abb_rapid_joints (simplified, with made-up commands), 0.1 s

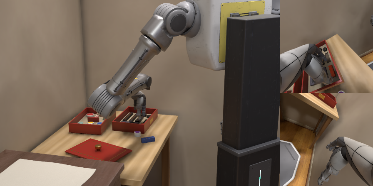R joints -38 26 -30 122 -1 -48 9, 224 -245 766, -12 -6 -99, 93 35 -14, 104, tips 9 -10 133, 25 112 135, 7 113 135, -11 113 131. L joints 9 42 -46 123 31 -62 17, 441 158 871, -13 -1 -99, -73 68 9, 39, tips 12 -11 134, 16 -85 136, 7 -47 80, -11 -44 70. Torso joints 882. Base. Camera -1106 1040 1519, 83 -47 -29, -50 -87 -2
T_ROB_R: MoveAbsJ [-38.1,25.9,-29.6,122.2,-1.4,-47.6,8.7], v10, fine, tool0;
T_ROB_R: g_MoveTo 103.7;
T_ROB_R: Set_thumb [8.8,-10.0,133.1];
T_ROB_R: Set_index [24.9,112.3,134.9];
T_ROB_R: Set_middle [6.5,112.7,135.3];
T_ROB_R: Set_ring [-11.4,113.2,131.3];
T_ROB_L: MoveAbsJ [8.7,42.5,-46.1,122.7,31.1,-61.8,17.2], v10, fine, tool0;
T_ROB_L: g_MoveTo 39.5;
T_ROB_L: Set_thumb [12.1,-10.6,133.7];
T_ROB_L: Set_index [16.2,-85.3,135.6];
T_ROB_L: Set_middle [6.9,-47.3,79.6];
T_ROB_L: Set_ring [-10.9,-43.6,70.5];
Set_torso [882.0];
Set_base [0.0,0.0,0.0];

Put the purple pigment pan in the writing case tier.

T_ROB_R: MoveAbsJ [-38.2,25.9,-29.6,122.3,-1.4,-47.6,8.7], v10, fine, tool0;
T_ROB_R: Set_thumb [8.8,-9.9,133.1];
T_ROB_R: Set_index [24.9,112.2,134.9];
T_ROB_R: Set_middle [6.5,112.7,135.4];
T_ROB_R: Set_ring [-11.4,113.0,131.4];
T_ROB_L: MoveAbsJ [4.0,41.0,-43.5,126.1,23.3,-64.5,24.4], v200, fine, tool0;
T_ROB_L: g_MoveTo 36.0;
T_ROB_L: Set_thumb [13.1,-14.6,133.7];
T_ROB_L: Set_middle [6.9,-47.5,80.2];
T_ROB_L: Set_ring [-10.9,-43.6,70.7];
